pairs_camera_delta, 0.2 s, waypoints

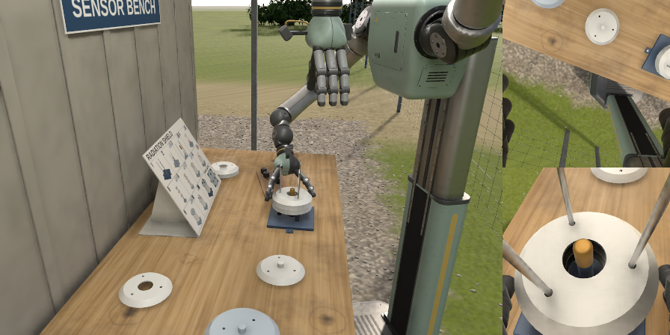R 132 86 1325, 8 86 -51, -99 3 -10, 126, tips 0 -73 145, 23 78 145, 0 71 148, -23 78 144. L 147 -162 838, 0 92 38, -15 -38 91, 126, tips 0 76 145, 23 -74 147, 0 -74 147, -23 -74 147. Base. Camera 660, 0 -93 -38

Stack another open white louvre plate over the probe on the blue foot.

R: position x=-10 y=-22 z=+37 rotation rx=+0.4 ry=+1.7 rz=+1.1 grip=-1 thumb thumb_x=+0 thumb_y=-2 thumb_z=+0 index index_x=+0 index_y=+6 index_z=-3 middle middle_x=+0 middle_y=+1 middle_z=+0 ring ring_x=+0 ring_y=+6 ring_z=-2 | L: position x=+1 y=-1 z=+1 rotation rx=-0.1 ry=+0.0 rz=+0.0 | base forward=+0 left=+0 turn_left=+0.0
